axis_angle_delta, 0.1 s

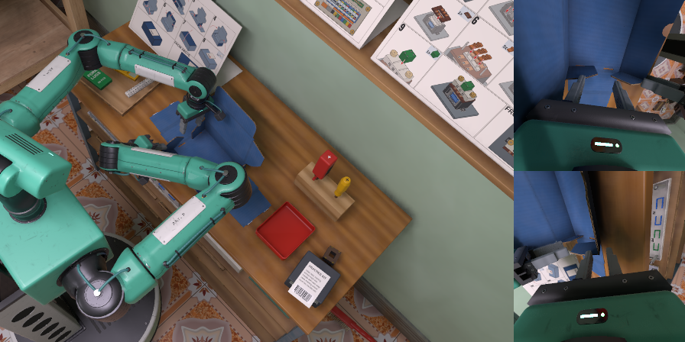R 456 89 55, 74 0 -67, -67 0 -74, 26. L 582 91 83, -18 0 -98, -98 1 18, 54. Base. Camera 79 -548 1446, 37 25 -89, 75 -65 13

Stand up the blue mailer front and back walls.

right position: 2.6 -0.1 0.8; rotation: -0.02 -0.99 -0.10 5.4; gripper: 2.3
left position: -0.2 0.1 -0.7; rotation: 0.17 0.99 0.01 1.6; gripper: 5.4
base: 0.0 0.0 0.0
